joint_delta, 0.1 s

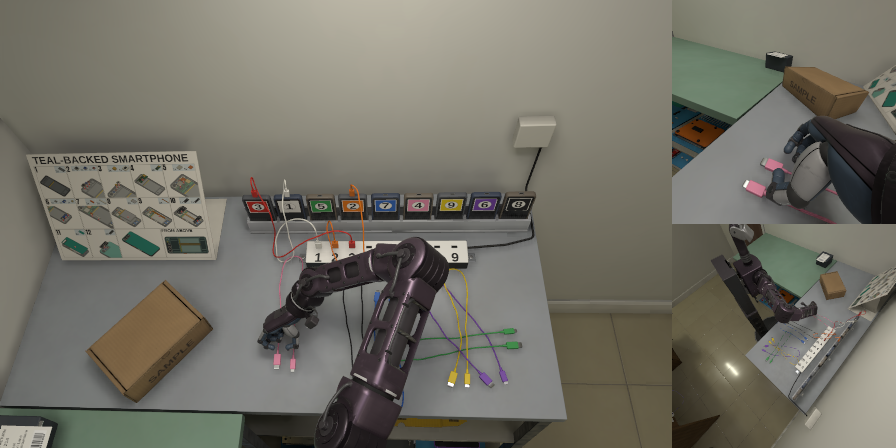R joints 43 107 -80 114 -28 30 132, 303 -339 44, -15 48 -86, 96 28 -1, 13, tips 14 21 91, 14 58 92, 5 37 62, -8 33 56, -18 33 50. Torso joints 646. Base. Camera -31 -23 1240, 22 -47 -85, -95 -30 -8

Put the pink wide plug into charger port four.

R514461462470540505453499t499500500m499500500r500500500l500501499 B500500500
